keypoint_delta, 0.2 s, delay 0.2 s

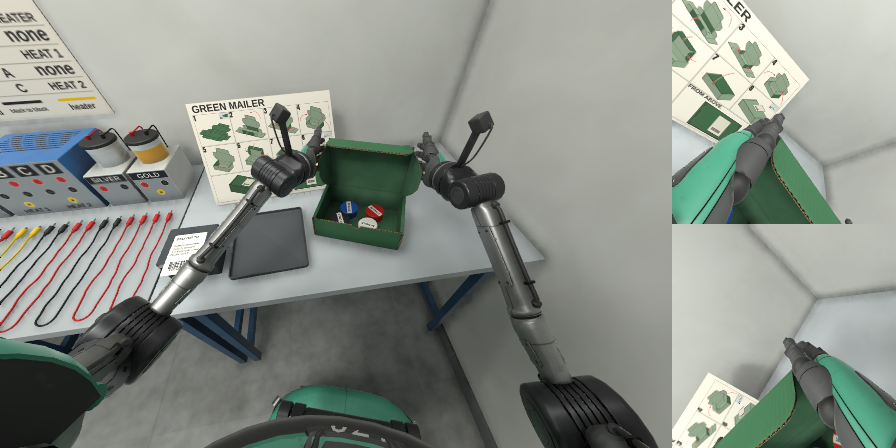R 138 292 484, -79 16 59, 61 29 73, 30, tips 55 104 74, 27 144 97, 4 153 102, -18 145 98, -40 122 86. L 17 291 504, 91 16 39, 42 -30 -86, 29, tips 56 -104 74, 26 -143 98, 4 -153 103, -17 -143 100, -38 -118 89. Base. Head 8 42. Camera 509, -1 75 66, 100 2 0

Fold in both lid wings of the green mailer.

R508500480493499487488500490t501501500i500500500r500499500l500501499 L469500512506498439525501455t501500501i501499498m500500499r500501500l499498498 B500500500
